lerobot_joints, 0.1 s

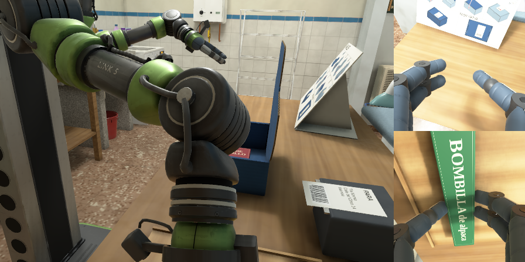R joints 25 35 47 -37 -61 -99, 649 -538 895, 17 0 -98, -1 100 0, 30, tips 0 -22 145, 12 25 146, -12 24 147. L joints 36 -19 127 60 -79 47, 486 339 1064, 83 18 -53, 21 -98 -1, 34, tips 0 26 146, 12 -25 147, -12 -25 146. Torso joints 740. Base. Camera 666 -734 1206, -22 90 -37, 97 25 3
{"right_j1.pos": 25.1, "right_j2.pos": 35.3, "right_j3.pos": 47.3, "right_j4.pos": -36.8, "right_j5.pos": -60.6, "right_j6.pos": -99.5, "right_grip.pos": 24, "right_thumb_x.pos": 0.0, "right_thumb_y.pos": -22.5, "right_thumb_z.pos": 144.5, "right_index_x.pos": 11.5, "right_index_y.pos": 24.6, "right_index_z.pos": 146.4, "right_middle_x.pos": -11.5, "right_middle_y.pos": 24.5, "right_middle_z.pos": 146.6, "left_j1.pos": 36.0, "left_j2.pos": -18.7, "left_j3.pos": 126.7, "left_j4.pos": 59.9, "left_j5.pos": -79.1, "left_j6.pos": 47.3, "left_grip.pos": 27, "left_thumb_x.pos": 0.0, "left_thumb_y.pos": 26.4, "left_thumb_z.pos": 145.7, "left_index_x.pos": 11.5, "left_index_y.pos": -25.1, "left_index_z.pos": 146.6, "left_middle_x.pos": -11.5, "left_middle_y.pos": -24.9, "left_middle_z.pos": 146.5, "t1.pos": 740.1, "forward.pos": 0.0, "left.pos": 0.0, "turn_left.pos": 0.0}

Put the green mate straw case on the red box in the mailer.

{"right_j1.pos": 25.4, "right_j2.pos": 32.4, "right_j3.pos": 61.5, "right_j4.pos": -31.5, "right_j5.pos": -66.4, "right_j6.pos": -113.2, "right_grip.pos": 12, "right_thumb_x.pos": 0.0, "right_thumb_y.pos": -4.0, "right_thumb_z.pos": 137.4, "right_index_x.pos": 11.5, "right_index_y.pos": 8.7, "right_index_z.pos": 141.5, "right_middle_x.pos": -11.5, "right_middle_y.pos": 8.9, "right_middle_z.pos": 141.8, "left_j1.pos": 36.0, "left_j2.pos": -18.8, "left_j3.pos": 126.7, "left_j4.pos": 59.9, "left_j5.pos": -79.1, "left_j6.pos": 47.2, "left_grip.pos": 27, "left_thumb_x.pos": 0.0, "left_thumb_y.pos": 26.4, "left_thumb_z.pos": 145.2, "left_index_x.pos": 11.5, "left_index_y.pos": -24.9, "left_index_z.pos": 146.7, "left_middle_x.pos": -11.5, "left_middle_y.pos": -25.0, "left_middle_z.pos": 146.5, "t1.pos": 740.1, "forward.pos": 0.2, "left.pos": 0.0, "turn_left.pos": 0.0}
